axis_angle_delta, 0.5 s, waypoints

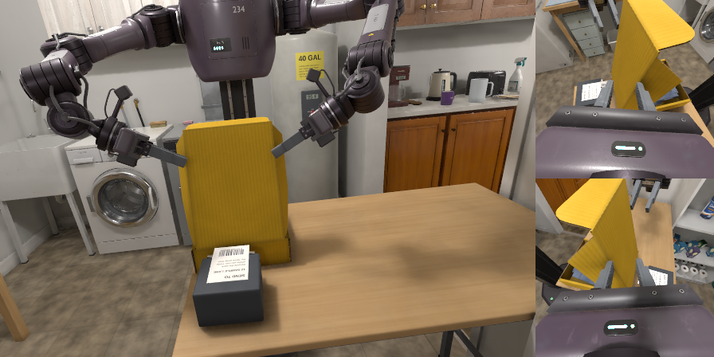R 539 -139 265, -12 85 -51, 96 24 17, 40. L 542 77 263, -15 -84 -52, -95 27 -17, 40. Base. Camera 1169 -1 436, -93 7 -35, 10 99 -8

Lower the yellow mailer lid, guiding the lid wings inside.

right position: -0.3 -0.3 0.0; rotation: -0.64 -0.28 0.72 8.8; gripper: 5.4
left position: -0.4 0.3 0.1; rotation: 0.61 -0.34 -0.72 8.4; gripper: 5.4
base: 0.0 0.0 0.0
